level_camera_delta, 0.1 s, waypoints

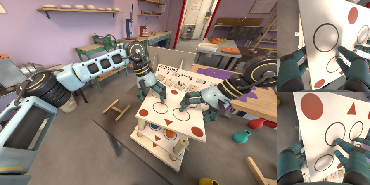R 210 299 243, -40 90 17, -83 -44 36, 70, tips 18 -49 131, 19 37 131, -19 38 131, -19 -49 131. L 71 298 314, 39 90 -18, 83 -43 -36, 69, tips 18 43 131, 19 -43 131, -19 -42 131, -19 44 131. Base. Camera 553, 0 63 77, 100 0 0

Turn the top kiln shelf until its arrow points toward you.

R488504488500520499477t500513500i500489499m500489499r500521500 L510502508500521499486t500500500i500513500m500509500r500500500 B500500500
